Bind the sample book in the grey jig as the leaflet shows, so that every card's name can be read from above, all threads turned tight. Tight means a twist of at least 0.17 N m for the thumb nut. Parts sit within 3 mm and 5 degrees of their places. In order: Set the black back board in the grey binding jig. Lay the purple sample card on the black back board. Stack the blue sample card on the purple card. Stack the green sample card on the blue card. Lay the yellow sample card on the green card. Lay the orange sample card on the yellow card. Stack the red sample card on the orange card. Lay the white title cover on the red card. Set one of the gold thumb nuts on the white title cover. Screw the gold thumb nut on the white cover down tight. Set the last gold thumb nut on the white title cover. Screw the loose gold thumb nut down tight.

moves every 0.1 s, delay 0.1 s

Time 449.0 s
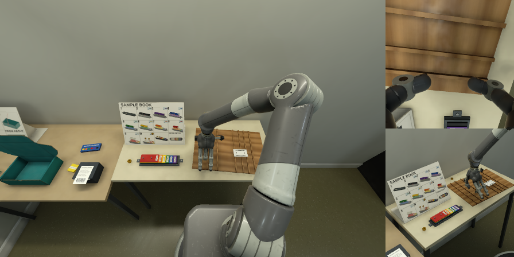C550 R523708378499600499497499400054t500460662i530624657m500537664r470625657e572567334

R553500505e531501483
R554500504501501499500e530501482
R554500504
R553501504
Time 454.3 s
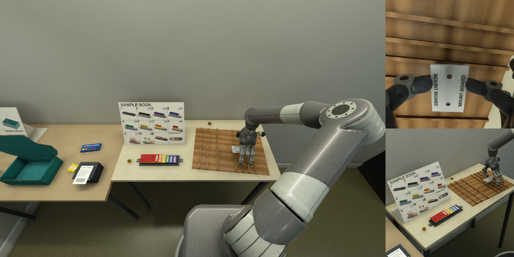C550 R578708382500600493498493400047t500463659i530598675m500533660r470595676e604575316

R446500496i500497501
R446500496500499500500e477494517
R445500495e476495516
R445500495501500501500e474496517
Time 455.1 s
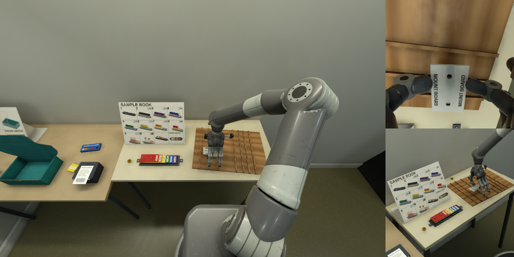C550 R531707378500600494498494400047t500463659i530595676m500533660r470595676e580569331

R446500495501500501500e467500515
R445499496e466501513
R445499496501499500500e465503513
R446500495501499500500e464504512
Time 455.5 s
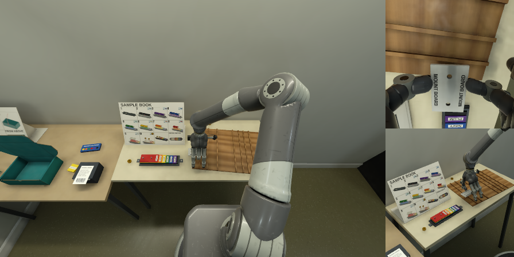C550 R507707377500600496498496400047t500463659i530595676m500533660r470595676e565569337

R446500495e463504510
R446499495502500501500e463505509
R446499495e463507508
R446500495501499500500e462509507
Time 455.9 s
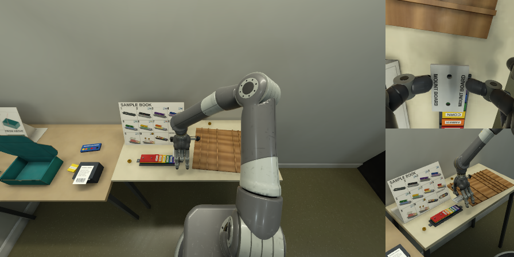C550 R483708375500600497499497400047t500463659i530595676m500533660r470595676e549571342

R446500496e461510505
R445500496501500500500e461511504
R446502495
R447504496501500501500
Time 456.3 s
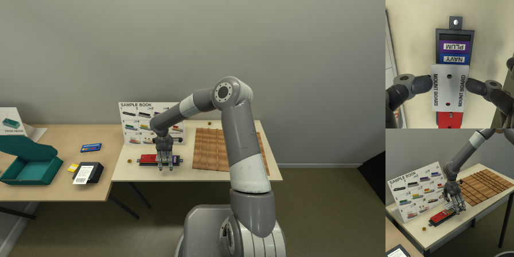C550 R459708373501600498499498400047t500463659i530595676m500533660r470595676e532576345

R451504496
R456503496
R466502497
R476501498
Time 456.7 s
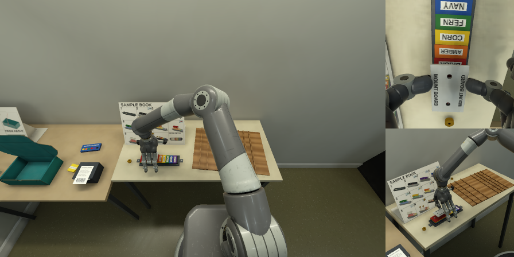C550 R438709371500600498499498400047t500463659i530595676m500533660r470595676e515583345

R488500500
hold
hold
hold
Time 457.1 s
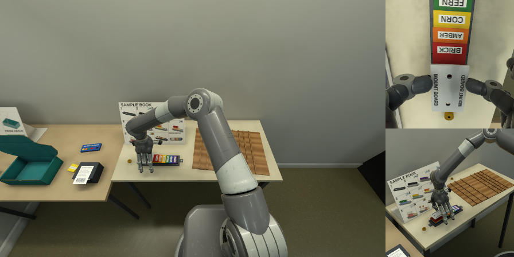C550 R433710371500600499499499400047t500463659i530595676m500533660r470595676e510585345

hold
hold
R501503500501500500500
R501506500
R500507499
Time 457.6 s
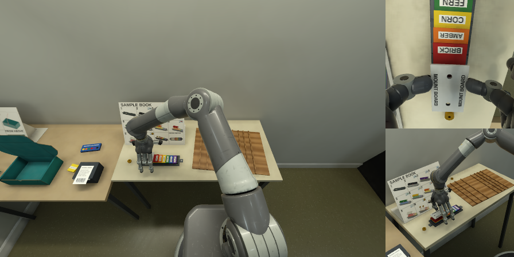C550 R433710371500600499499499400047t500463659i530595676m500533660r470595676e510585345

R500507500
R500509500
R500511500
R500507500
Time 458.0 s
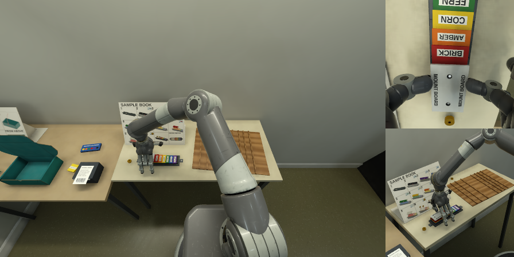C550 R433714371500600499499499400047t500463659i530595676m500533660r470595676e509587345

hold
hold
hold
Rt500503499m500493497
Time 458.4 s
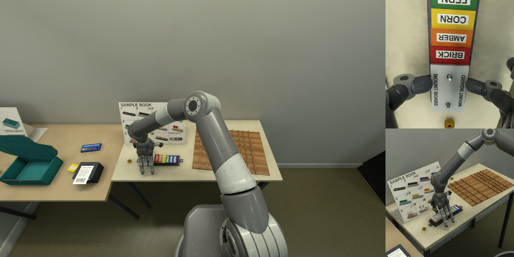C550 R433716371500600500499500400047t500463659i530595676m500533660r470595676e509588346

Rt500501500m500498499
Rt500499501m500501500
Rt500498503m500503501
Rt500497505m500504503
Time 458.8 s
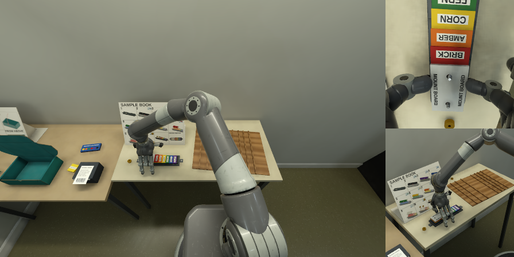C550 R433716371500600500499500400047t500463660i530595676m500533660r470595676e509588346

Rt500499501i500514493m500504504r500514493
Ri500517491r500517491
Ri500517490r500517490
R500499500i500516489r500516489
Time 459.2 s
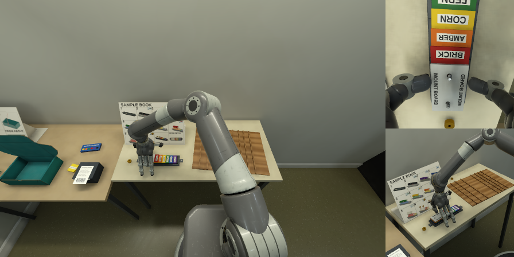C550 R433715371500600500499500400053t500461662i530608669m500538664r470608669e509588346

R500493500t500499500i500513490r500513490
R499484500i500509493r500509493
R494477499
R485475499500499499500i500503497r500504496
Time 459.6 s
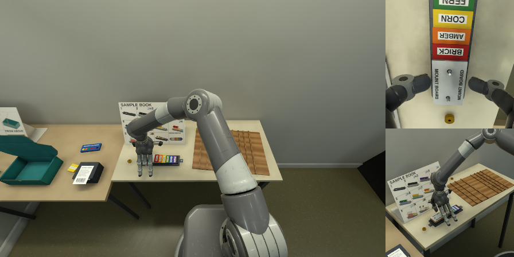C550 R433711371500600500499500400054t500461662i530622659m500538664r470622660e510586345

R469486498500498499500r500503497e482508496
R457500497501497500500r500503497
R454511497501497500500r500504496
R454514496502497500500
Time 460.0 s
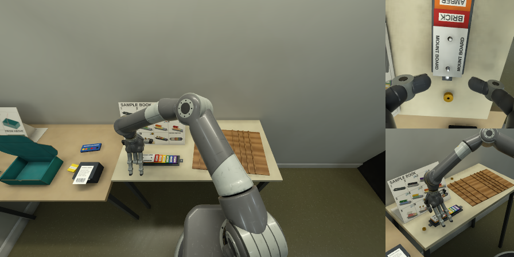C550 R418707370500600500503500400054t500460662i530624657m500538664r470622660e502588343

R459513496502497500500
R464510497502497501500
R472506499r500503497e482521493
R481503499501499501500e488519497
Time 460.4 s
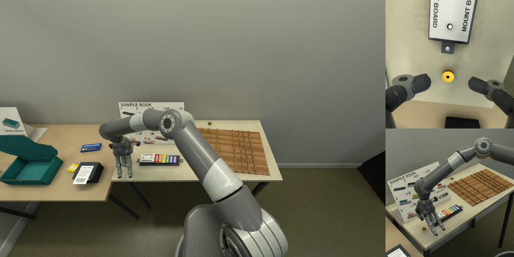C550 R401712369500600501507501400054t500460662i530625657m500538664r470622659e487600338

R490502499e496511499
R497501500r500503497e500504501
Rr500505496
Rr500503497
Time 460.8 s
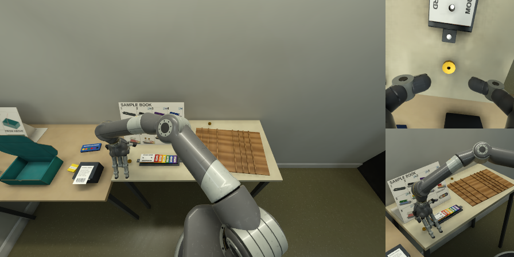C550 R397713369500600502507502400054t500460662i530625657m500538664r470621660e484606338

Rt500503498m500495496r500503497
R502502501t500512496m500488496
R503505502m500488497
R503509502m500494499
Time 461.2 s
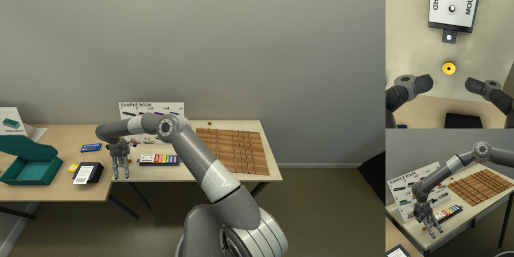C550 R398713369500600502507502400041t500466660i530625657m500530661r470624657e484606338

R501511501t500504499m500495499
R500511500t500503500
R500511500
R500510500t500502500m500499500
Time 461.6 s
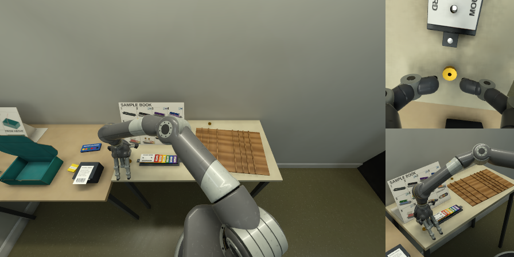C550 R398718369500600502507502400028t500473658i530625657m500524660r470625657e484609338

R500510500
R500508500
R500506500
hold
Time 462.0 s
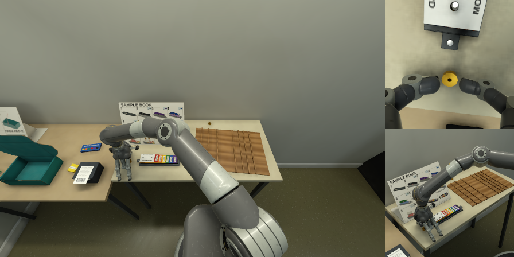C550 R398722369500600502507502400026t500474658i530625657m500523660r470625657e483612338

hold
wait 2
Rt500503500m500496500
Rt500504500m500495500
Rt500504500m500495500
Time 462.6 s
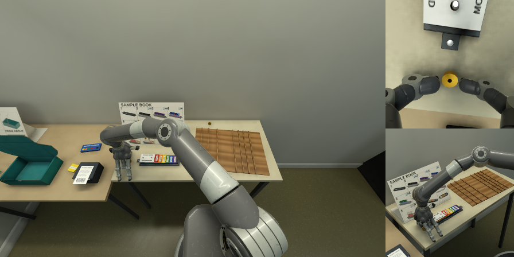C550 R398722369500600502507502400025t500474658i530625657m500523660r470625657e483612338

Rt500504500m500495500
Rt500504500m500495500
Rt500499499m500499499
Rt500501498i500497503m500496497r500497503
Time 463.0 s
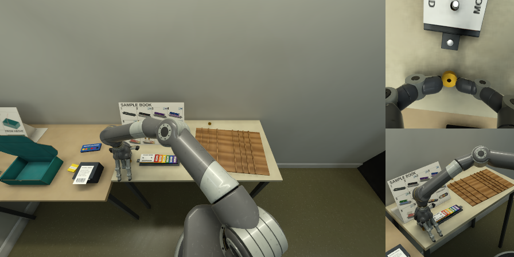C550 R398722369500600502507502400017t500478659i530625657m500518661r470625657e483612338

R501501500i500493506m500495497r500493506
Rt500503498i500493506m500495498r500493506
R500499500i500492506r500492506
R500498500i500492506r500492506
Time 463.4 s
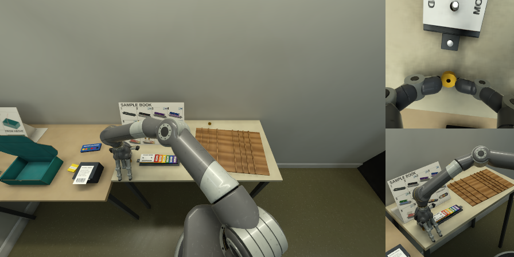C550 R398722369500600502507502400017t500477658i530619662m500518660r470619662e483612338

R500495499i500492506r500492506
R500492500i500492505r500492505
R500487500i500494504r500493504
R501481500i500495503r500495503
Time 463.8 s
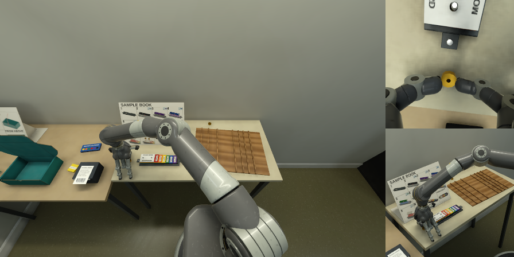C550 R398720369500600502508502400017t500477658i530610669m500518660r470610669e483611338

R501472500500499500500i500495503r500494503
R502466500500495500500
R507469501500480499500
R512478501500463499500
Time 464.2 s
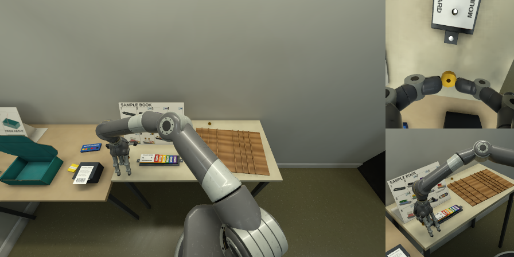C550 R398709369499600503511503401017t500477658i530604672m500518660r470602673e486603338

R513488502499453500500
R513495501499450500500
R512499500500450499500e520511513
R511499500500450499500
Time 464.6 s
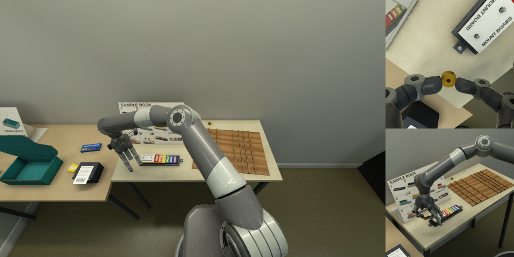C550 R404703370498600502570503428017t500477658i530603673m500518660r470601673e495601343

R510498501499449500500
R510498501499449500500
R510499501500450500500
R510499501500450500500e515515508
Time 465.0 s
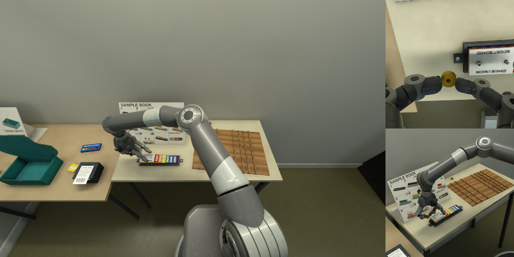C550 R408702370498600500600502498017t500477658i530603673m500518660r470601673e502607348

R510498501500450500500e515518508
R510498501500450500500
R510498501500450500500
R510498500499450500500
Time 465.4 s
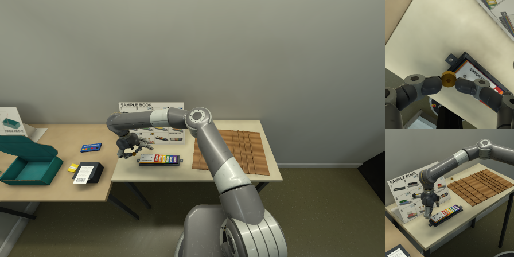C550 R413701371498600499573502568017t500477658i530603673m500518660r470601673e509613351

R512498501499450499500e512517504
R512499501500451500500
R511499501500455500500
R510499501500460500500
